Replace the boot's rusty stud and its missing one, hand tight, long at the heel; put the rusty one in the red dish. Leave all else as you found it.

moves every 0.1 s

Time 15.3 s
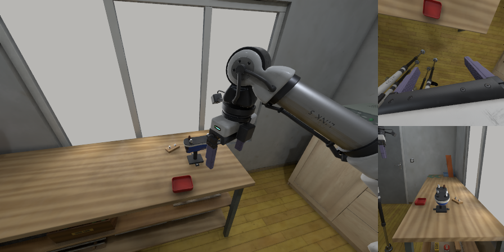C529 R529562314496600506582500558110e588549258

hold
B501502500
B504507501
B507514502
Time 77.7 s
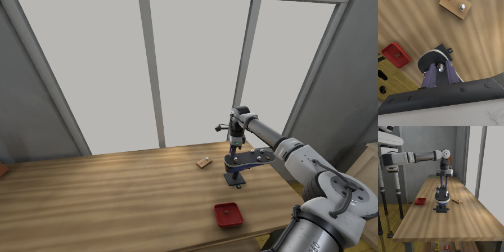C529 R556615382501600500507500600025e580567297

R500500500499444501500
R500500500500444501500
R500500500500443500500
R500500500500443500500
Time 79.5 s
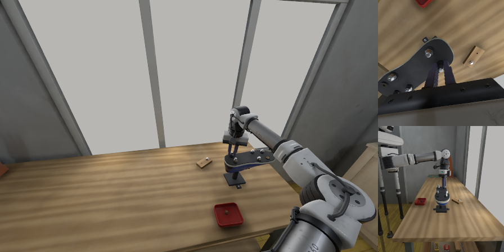C529 R555615382500600500404500527015e580571297

R500500500500547500500e500499499
R500500500500555500500
R500500500501556500500
R500500500501557499500
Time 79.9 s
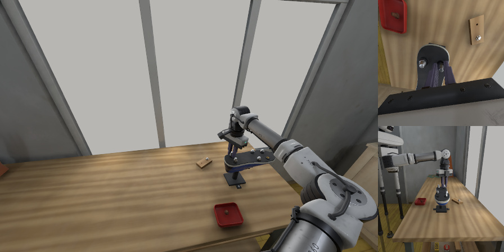C529 R555615382500600500450500587015e580570297

R500500500500557499500
R500500500500557500500
R500501500501556500500
R500501500501556499500e500497499
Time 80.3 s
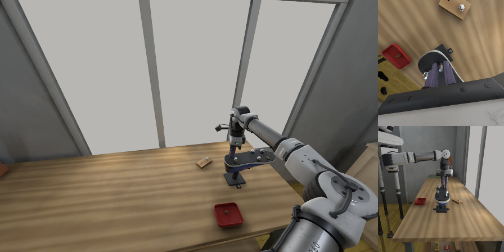C529 R555615383500600500528500596015e580567297

R501501500500557499500
R500501500500557500500
R500501500501556500500
R500501500501556499500
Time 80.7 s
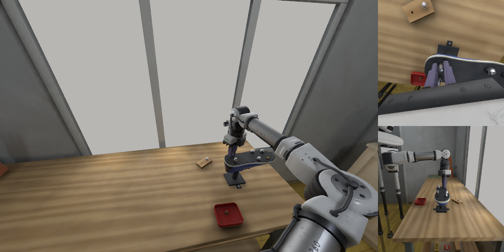C529 R555615383500600500588500547015e580566297

R500501500500557499500
R500501500500557500500
R500501500501556500500
R500501500501556499500
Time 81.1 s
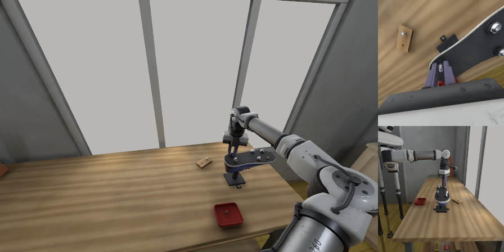C529 R555615383500600500595500468015e579563296

R500501499500557499500
R500501499500557500500e499495499
R500501500500557500500
R500501500500556499500
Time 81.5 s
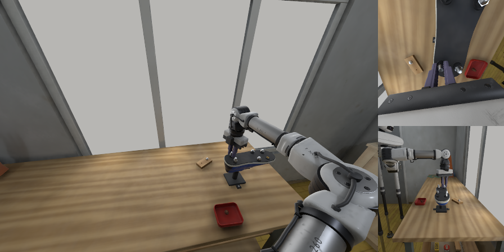C529 R555615383500600500542500409015e579560296

R500501500500556499500
R500501500500556500500
R500501500500557500500
R500501500501557499500
